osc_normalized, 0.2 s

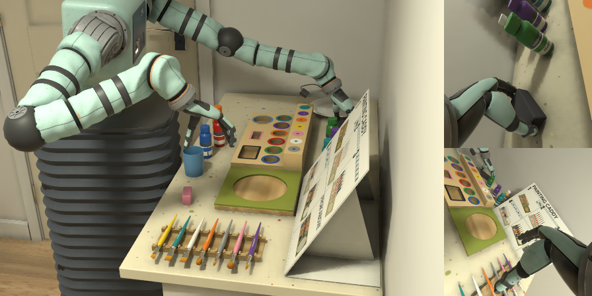R 307 -383 212, 0 0 -100, 98 19 0, 81, tips 13 -10 103, 18 89 104, 3 90 105. L 690 127 26, 21 18 -96, -63 77 0, 66, tips 12 0 105, 18 -78 106, 3 -78 105. Base. Camera 425 -1572 780, -7 90 -44, 100 6 -3

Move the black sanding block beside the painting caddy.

[0.000, 0.000, 0.000, 0.000, 0.000, 0.000, -1.00, 0.000, 0.000, 0.000, 0.000, 0.000, 0.000, 0.000, 0.000, 0.000, 0.000, 0.002, 0.009, 0.000, 0.000, 0.000, -0.24, 0.003, -0.035, -0.005, -0.002, 0.031, -0.005, 0.000, 0.014, 0.000, 0.000, 0.000, 0.000]
